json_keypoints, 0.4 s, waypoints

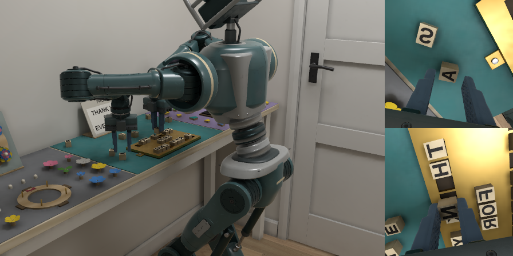R 367 -31 53, 0 -1 -100, -100 0 0, 23. L 339 205 44, 0 0 -100, -74 -68 0, 36. Base. Camera -713 1284 609, 54 -78 -31, -82 -57 0
{"right": {"points": [367.6, -29.8, 172.7, 388.6, -30.7, 52.6, 345.6, -30.9, 52.7]}, "left": {"points": [339.2, 204.4, 163.7, 318.8, 185.9, 43.6, 360.1, 223.7, 43.8]}, "base": [0.0, 0.0, 0.000]}

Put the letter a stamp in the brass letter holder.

{"right": {"points": [367.5, -29.7, 157.2, 384.0, -30.7, 37.2, 350.8, -30.6, 37.2]}, "left": {"points": [339.4, 203.2, 143.7, 326.1, 191.8, 23.5, 353.5, 216.6, 23.8]}, "base": [-0.5, -0.2, 0.000]}
